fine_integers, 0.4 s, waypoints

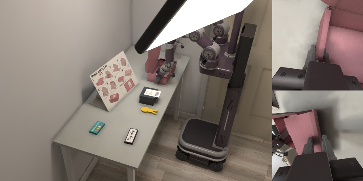R 456 -150 74, 9 65 -76, -2 -76 -65, 26. L 458 143 21, 43 -2 -90, -1 -100 2, 14. Base. Camera -172 2062 1461, 31 -73 -61, -92 -39 0
45606,-15015,7359,-24341,621,-995,2590,45833,14325,2099,30431,-160,6855,1419,0,0,0

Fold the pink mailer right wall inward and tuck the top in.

45844,-9594,7065,-24664,429,-481,5482,45959,14308,1484,30314,-75,7136,1195,1,2,3
